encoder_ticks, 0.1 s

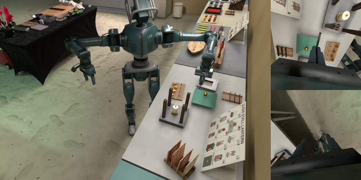R joints 116 75 -103 107 -80 100 -104, 401 -388 324, -1 0 -100, -70 -71 0, 66. L joints 107 69 -105 98 96 -90 -1, 446 386 264, -1 0 -100, -50 -87 0, 4. Torso joints 485. Base. Camera 1396 -125 1086, -75 3 -66, 8 100 -4
3369,2906,872,3260,1138,3184,861,66,3262,2834,850,3168,3139,1025,2033,4,485,0,0,2048

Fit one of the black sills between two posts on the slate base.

3368,2907,872,3260,1137,3182,860,66,3268,2749,853,3186,3167,1034,2132,0,486,0,0,2048
